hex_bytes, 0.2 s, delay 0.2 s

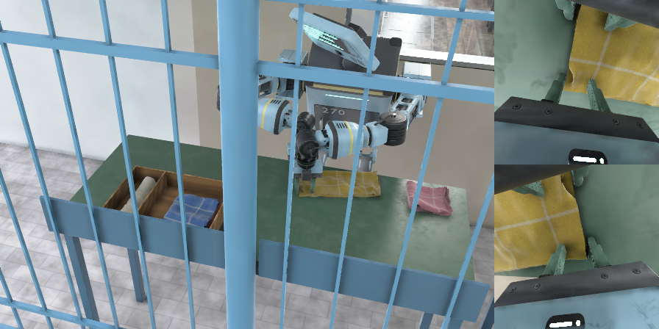R 209 1157 1586, 3 100 -7, -100 3 2, 43. L 210 1157 1487, 3 100 5, 100 -3 -2, 42. Base. Camera 1170, 0 58 82, 100 0 0

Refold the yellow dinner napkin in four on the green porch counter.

8027E7801800800800B6480281D801800800800B5A800800800
